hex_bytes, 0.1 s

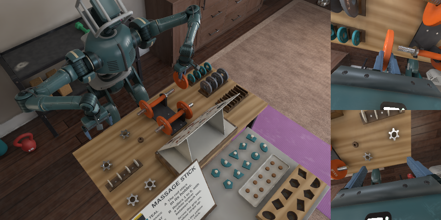R -340 969 631, -1 100 1, -74 -1 -67, 110. L 69 1041 1054, -9 99 10, -74 0 -68, 14. Base. Camera 1216, -2 79 61, 100 3 0

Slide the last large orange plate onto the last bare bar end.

80080080080080080000081B8688C07FE7D57FBFFF800800800
